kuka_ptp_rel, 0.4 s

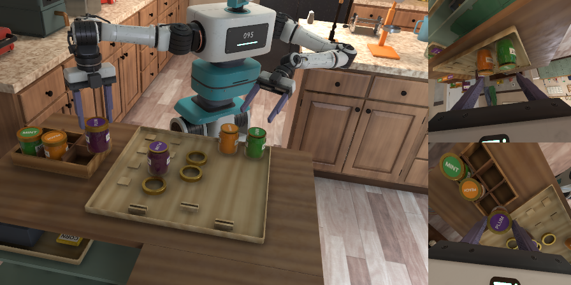R joints 77 114 -63 96 97 -103 -14, 225 -630 1068, 3 0 -100, 3 100 0, 71. L joints 76 31 -87 127 42 -41 42, 384 -132 1045, 30 -83 -47, 94 34 0, 95. Torso joints 390. Base. Camera 1176 -938 1636, -66 52 -54, 58 81 8

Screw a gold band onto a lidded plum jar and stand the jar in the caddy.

R: PTP_REL {A1 -3.90, A2 -0.95, A3 -0.14, A4 -10.84, A5 -1.07, A6 1.26, A7 -9.86}
R: GRIP(60.7)
L: PTP_REL {A1 0.02, A2 0.05, A3 0.01, A4 0.02, A5 0.04, A6 0.03, A7 -0.02}
